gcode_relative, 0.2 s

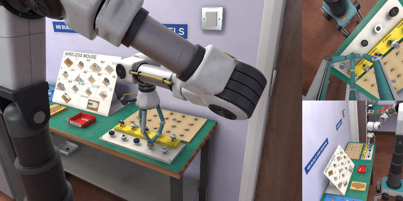R 338 -154 48, 0 0 -100, 96 26 0, 0, tips 0 -4 198, 6 4 199, -6 3 199. Camera -268 -622 545, 73 55 -40, 58 -81 -5

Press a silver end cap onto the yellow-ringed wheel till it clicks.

G91 G1 X-1.0 Y-0.2 Z-5.1 A0.0 B0.0 C0.0 S57.9
